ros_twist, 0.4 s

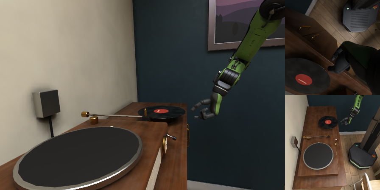R 279 -384 954, 73 -57 -38, -29 24 -93, 13, tips 15 27 124, 15 67 126, 6 44 74, -10 40 66. Camera 846 125 1172, -47 -87 -16, -87 48 -5

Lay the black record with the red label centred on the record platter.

twist: {linear: {x: 0.031, y: -0.045, z: -0.002}, angular: {x: -0.05, y: -0.06, z: -0.04}}
gripper: {position: 0.013}
thumb: {thumb_x: 0.000, thumb_y: 0.000, thumb_z: 0.000}
index: {index_x: 0.000, index_y: 0.000, index_z: 0.000}
middle: {middle_x: 0.000, middle_y: 0.000, middle_z: 0.000}
ring: {ring_x: 0.000, ring_y: 0.000, ring_z: 0.000}
